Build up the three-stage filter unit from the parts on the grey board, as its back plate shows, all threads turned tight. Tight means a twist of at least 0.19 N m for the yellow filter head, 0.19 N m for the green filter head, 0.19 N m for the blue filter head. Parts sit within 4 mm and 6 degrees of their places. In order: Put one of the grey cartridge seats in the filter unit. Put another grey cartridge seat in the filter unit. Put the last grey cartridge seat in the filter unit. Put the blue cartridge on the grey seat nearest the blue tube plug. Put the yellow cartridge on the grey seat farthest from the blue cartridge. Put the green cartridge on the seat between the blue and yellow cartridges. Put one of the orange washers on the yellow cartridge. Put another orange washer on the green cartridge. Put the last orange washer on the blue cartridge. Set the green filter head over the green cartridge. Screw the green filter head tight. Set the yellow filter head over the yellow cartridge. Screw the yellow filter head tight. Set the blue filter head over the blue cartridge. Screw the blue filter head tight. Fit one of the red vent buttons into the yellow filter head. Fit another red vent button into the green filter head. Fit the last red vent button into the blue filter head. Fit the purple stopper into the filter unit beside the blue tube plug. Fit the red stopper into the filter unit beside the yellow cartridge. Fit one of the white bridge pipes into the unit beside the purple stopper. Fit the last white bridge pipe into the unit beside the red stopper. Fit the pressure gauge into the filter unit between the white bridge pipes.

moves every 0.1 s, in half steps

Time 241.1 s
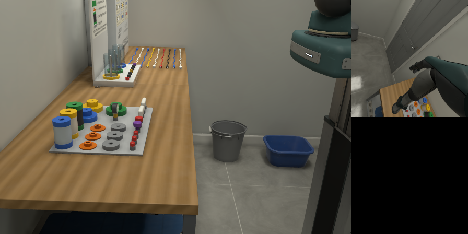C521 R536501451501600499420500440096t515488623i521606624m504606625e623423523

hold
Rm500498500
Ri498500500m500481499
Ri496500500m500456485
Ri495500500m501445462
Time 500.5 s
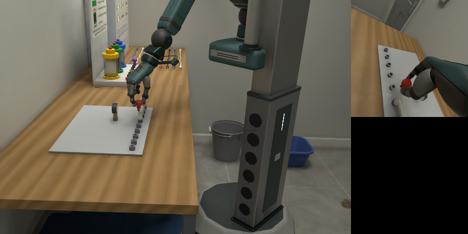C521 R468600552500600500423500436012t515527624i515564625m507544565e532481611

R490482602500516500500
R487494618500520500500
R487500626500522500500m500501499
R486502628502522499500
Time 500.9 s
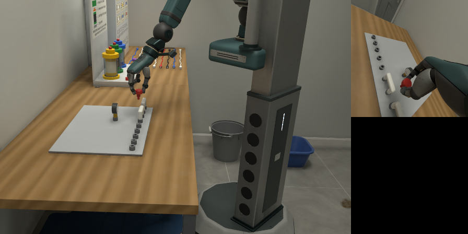C521 R466598576499600499415499447012t515527624i515564625m507544563e532474622

R486502628502524499500
R485502627500524500500
R485504629500526500500
R485506629502526499500
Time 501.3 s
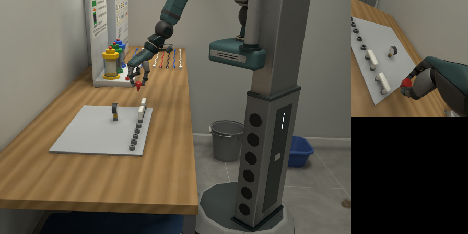C521 R463598603500600499407499464012t515527624i515564625m507545563e531470634

R485508629502526499500
R485508629500528500500
R485508629500528500500
R486508631502528499500
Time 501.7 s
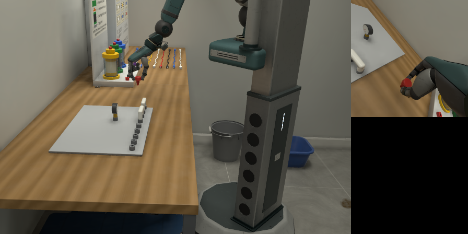C521 R460600630500600499401500485012t515527624i515564625m507545563e529470645

R486508631503528501500
R486508631501528502500
R487508630501528502500
R485508629502528499500
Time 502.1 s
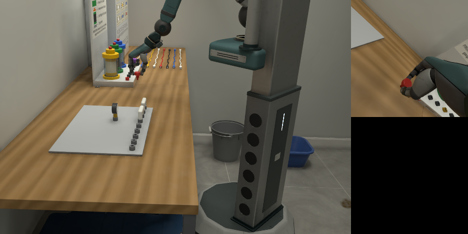C521 R457602657499600500400499506012t515527624i515564625m507545563e527471657

R474508622502524499500
R464508610501520502500
R453506581501514502500
R447502553500508500500
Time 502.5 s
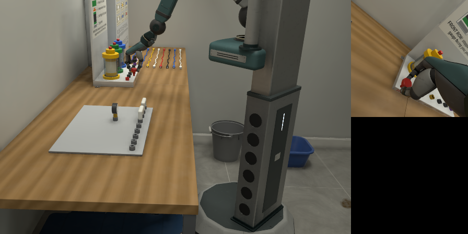C521 R450604679500600500402500521012t515527624i515564625m507545563e523475667

R454500529
R467500513
R483500504
hold
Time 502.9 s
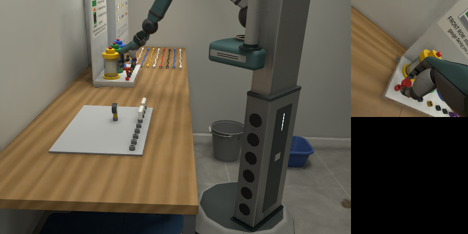C521 R442604682500600500403500523012t515527624i515564625m507545563e521479669

hold
hold
R500510500
R502522499
R500524500
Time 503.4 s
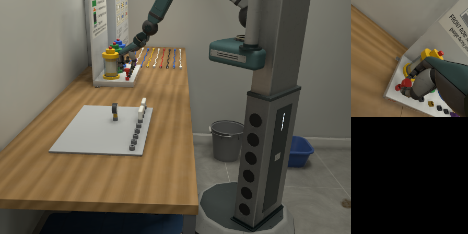C521 R443606682500600500403500522012t515527624i515564625m507545563e519480669

R500520500
R500510500
hold
hold
